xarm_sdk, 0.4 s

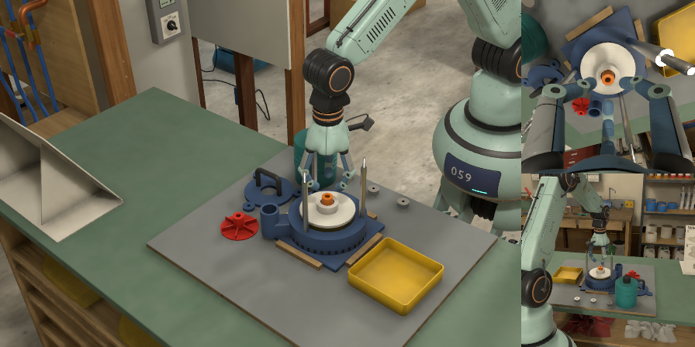R 490 -133 1018, 0 0 -100, 84 54 0, 39, tips 0 -28 146, 24 13 146, -23 14 147. Camera 1331 507 1802, -58 -57 -58, -67 74 -6
arm.set_servo_cartesian([489.8, -133.1, 1017.6, -180.0, 0.1, 123.0])
arm.set_gripper_position(233)
arm.move_thumb(0.0, -27.7, 146.4)
arm.move_index(24.2, 13.5, 146.4)
arm.move_middle(-23.4, 13.6, 146.7)

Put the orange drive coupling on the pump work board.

arm.set_servo_cartesian([489.9, -133.2, 1011.7, -180.0, 0.2, 123.0])
arm.set_gripper_position(235)
arm.move_thumb(0.0, -27.4, 146.2)
arm.move_index(24.7, 13.6, 146.5)
arm.move_middle(-23.8, 13.9, 146.8)
